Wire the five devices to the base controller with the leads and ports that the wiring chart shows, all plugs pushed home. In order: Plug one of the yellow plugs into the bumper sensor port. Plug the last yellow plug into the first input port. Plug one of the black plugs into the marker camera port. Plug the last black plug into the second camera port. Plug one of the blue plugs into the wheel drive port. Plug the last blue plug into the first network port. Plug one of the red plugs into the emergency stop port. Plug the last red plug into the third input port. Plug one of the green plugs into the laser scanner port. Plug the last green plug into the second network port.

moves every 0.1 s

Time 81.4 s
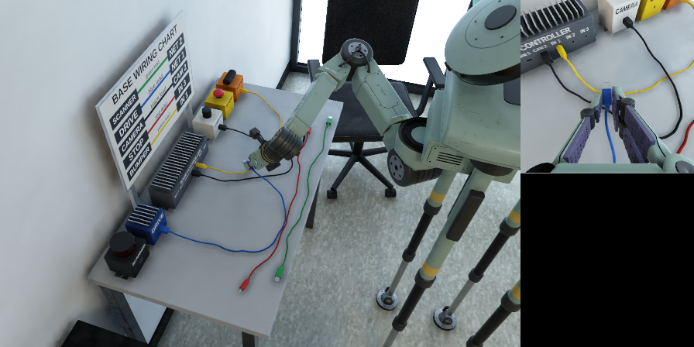C548 R497754491460580545574500567016e573688537

R468499452499484501500
R467499452500484501500
R466499454500484501500
R464500456500484500500
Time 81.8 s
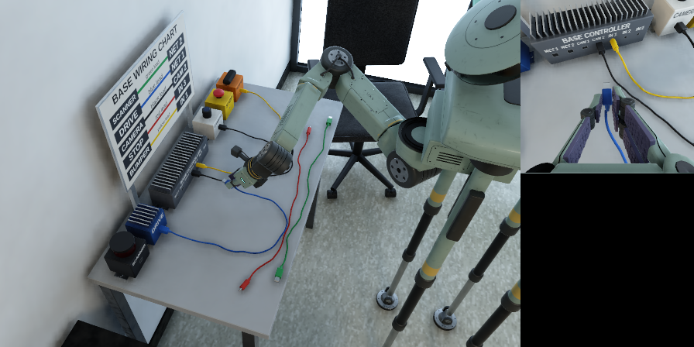C548 R483753472450580535557500582016e558690528

R463501464499484501500
R464501474499484501500
R468501487499485501500
R472501496500488501500
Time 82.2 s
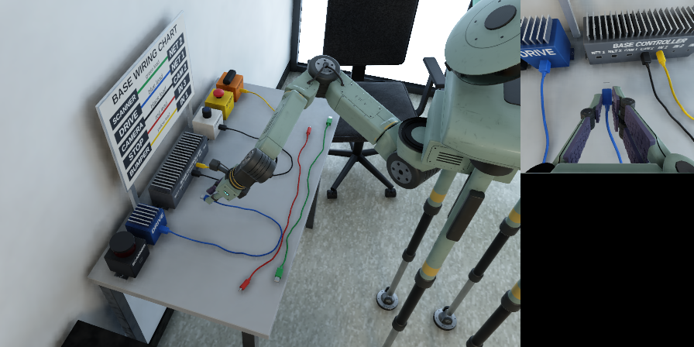C548 R469754460444580523539500592016e550693523

R480502502500492501500
R487501503
R493501503
R497500502500499500500
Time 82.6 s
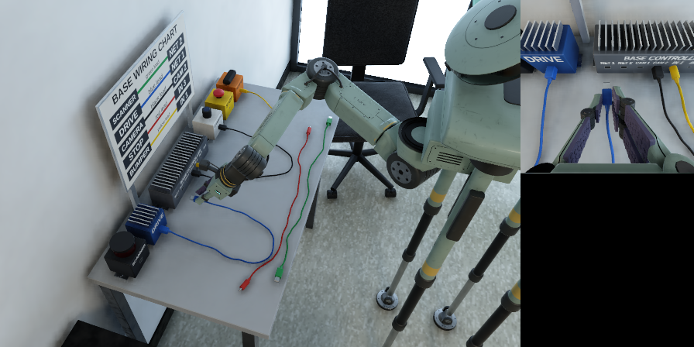C548 R463754460442579519532501595016e549695523

hold
hold
R500500500
hold
hold
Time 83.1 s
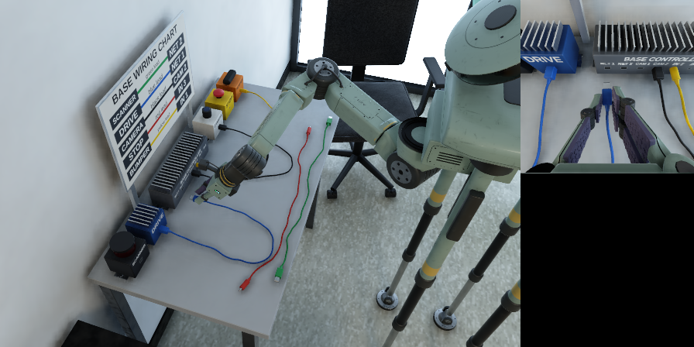C548 R462754461442579518531501595016e550695523

R495503502500501500500
R489506503500502500500
R485508504500502500500
R484508505
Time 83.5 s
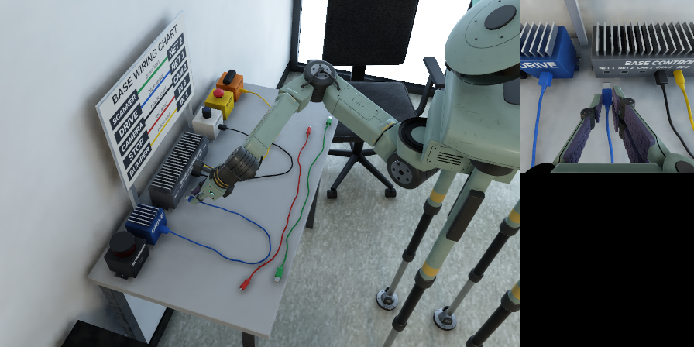C548 R459757462443580520533500594016e548696522

R486506505500501500500
R487504505
R491502504
R494501502
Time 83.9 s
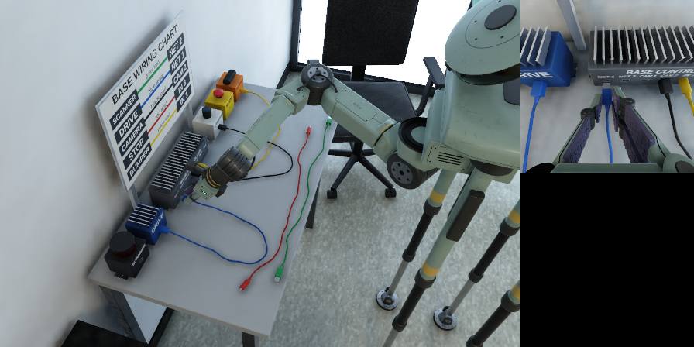C548 R453759464443580520534500594016e546698521

R495500501
R495500501
R496500501
R497500501
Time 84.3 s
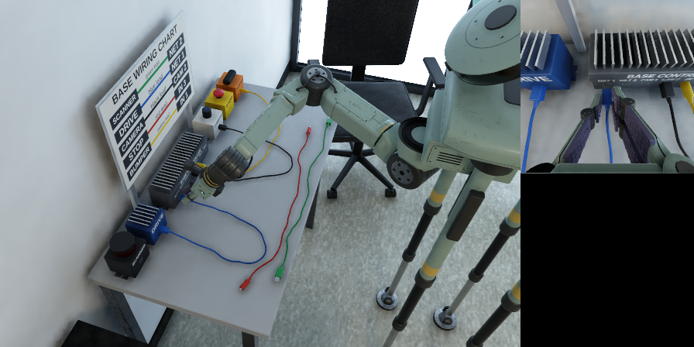C548 R452759464443580520534500594016e545698520

hold
R498500501
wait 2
R496500502
R494500502
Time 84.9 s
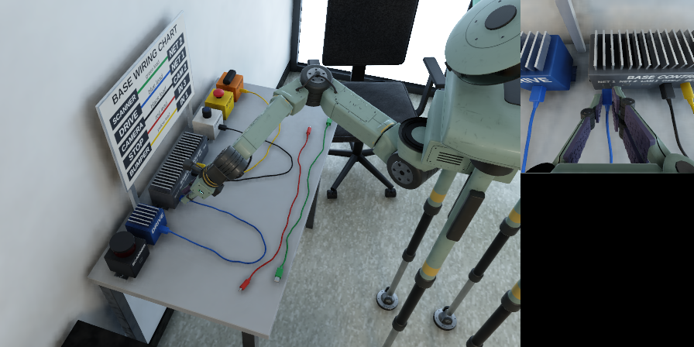C548 R451759465443580520534501594016e545699520

R492500503
R492500503
R491500503
R490500504
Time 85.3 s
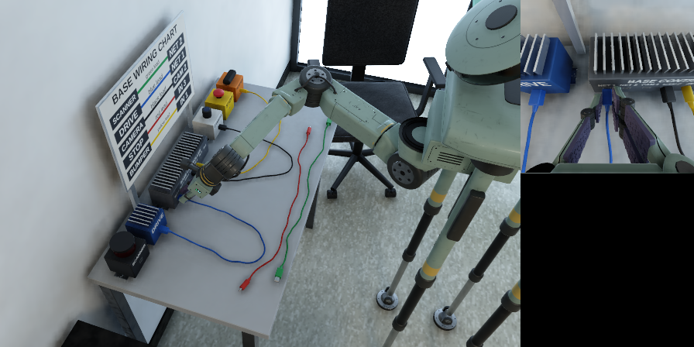C548 R450758465444580520534500594016e544699519

hold
hold
R496500502
R499500501
R500500501
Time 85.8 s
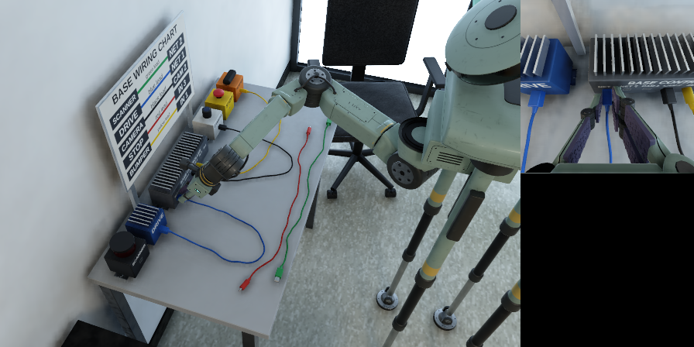C548 R449759465444580520534500594016e544699519

R501500500
hold
R501500500
hold
hold
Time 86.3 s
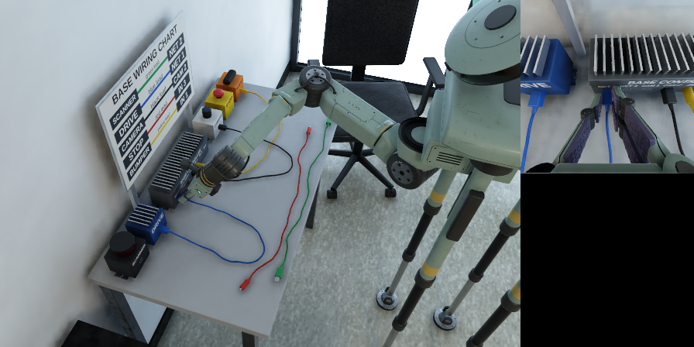C548 R449759465443579520534501594016e545699520

R501500500500500500510
R501500500500500500508
hold
hold
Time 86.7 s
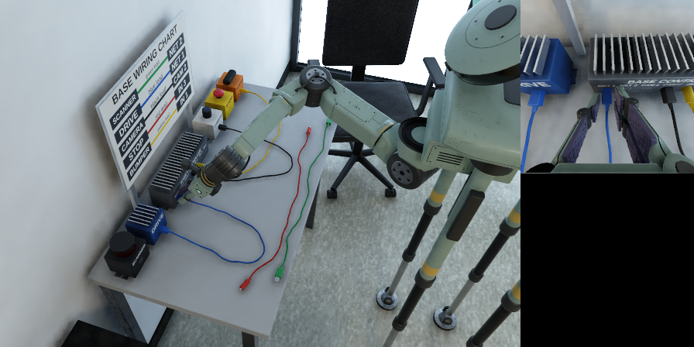C548 R450759465443579520534501594024e545699520

hold
hold
R502491500
R505483499500501500510
R513476498500505499500
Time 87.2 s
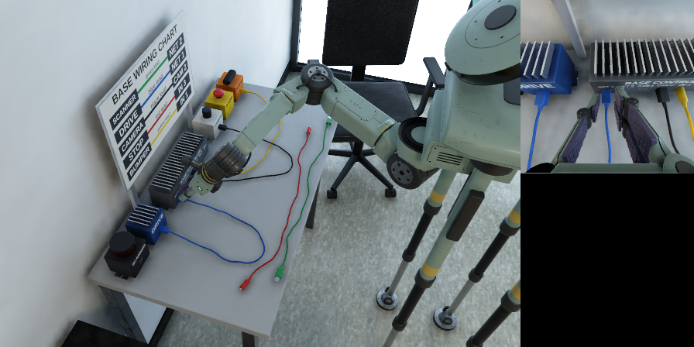C548 R451754465443579521535501594024e546697520

R521475500500509498500
R530478510499514498500e511479503
R538484521499517498500
R542490529500520499500
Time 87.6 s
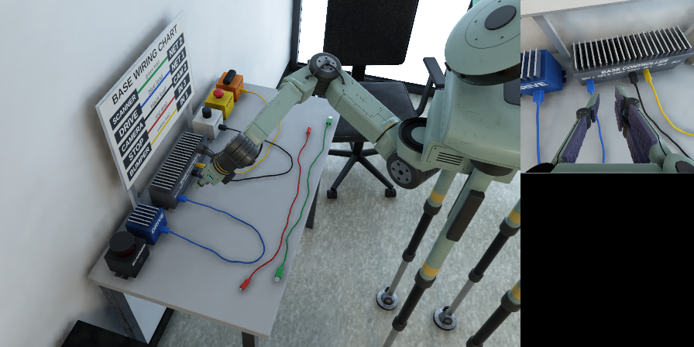C548 R464746470450581531553501585028e550689521

R542495532500520500500
R541498534501520500500
R541499536502520500500
R540500536502520501500
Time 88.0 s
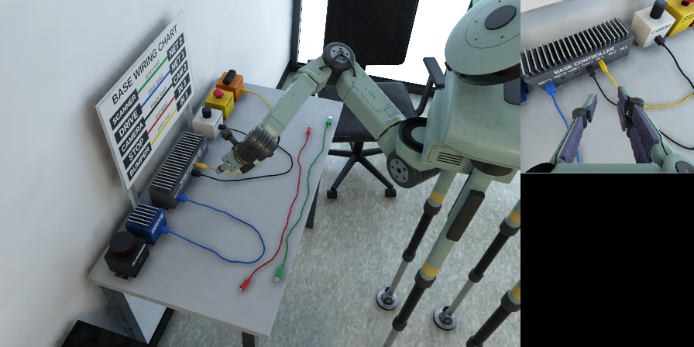C548 R481745484459580545574500567034e559685527

R540501536502520501500
R540501536502520500500
R541500536501520500500
R541500535500521500500
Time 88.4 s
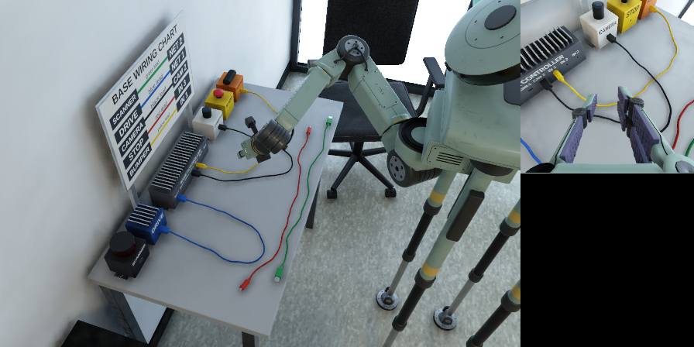C548 R498745498472578555590501544034e570683533

R541500535499520499500
R541501535497520498500
R541501535495520498500
R540501534493519498500
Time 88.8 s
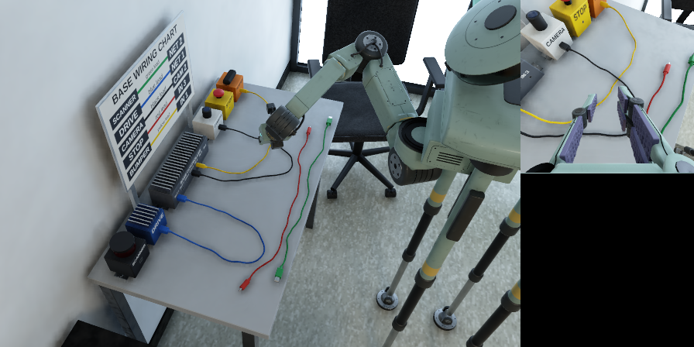C548 R514745513489582557598501518034e584683539

R541501535492518498500
R540501533490516498500
R541501534489516499500
R540502534488515500500
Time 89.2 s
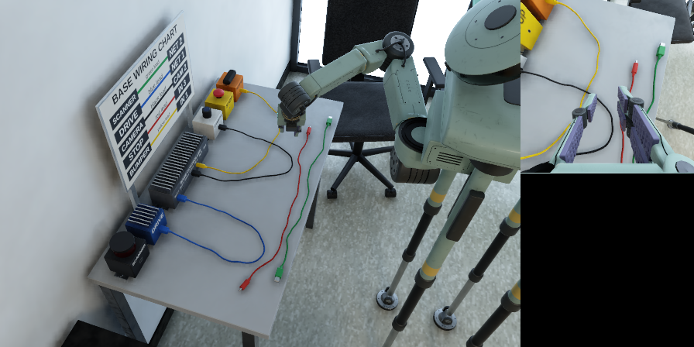C548 R531745526502589545600501495034e606686544

R538505533487515501500
R535509531486514501500e553509498
R527511526486513502500e543505495
R520513520488511502500
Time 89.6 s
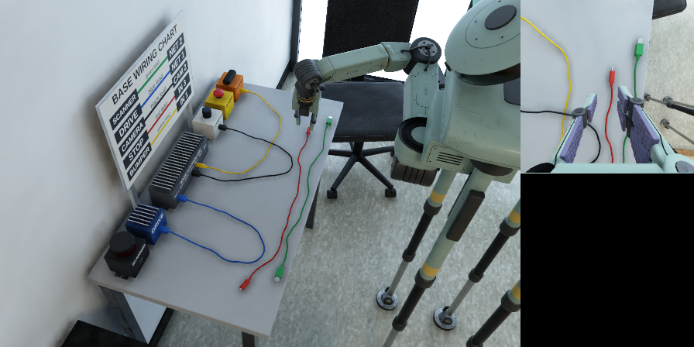C548 R544749538506597525597500476034e627691544

R512515514490508503500
R506514509494505502500
R503511505497503501500
R501506502
